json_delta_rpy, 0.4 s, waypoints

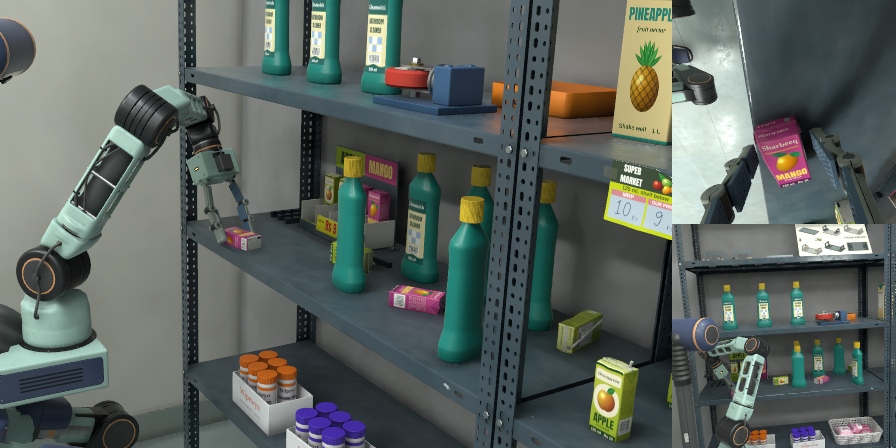R 432 32 30, 12 -46 -88, 97 25 0, 66. Base. Camera -351 -1632 532, 52 82 -25, 85 -53 3

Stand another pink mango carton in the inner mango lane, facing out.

{"arm": {"position": {"x": 0.0, "y": 0.0, "z": -1.0}, "rotation": {"roll": 0.1, "pitch": 0.2, "yaw": 0.0}, "grip": 0.31}}
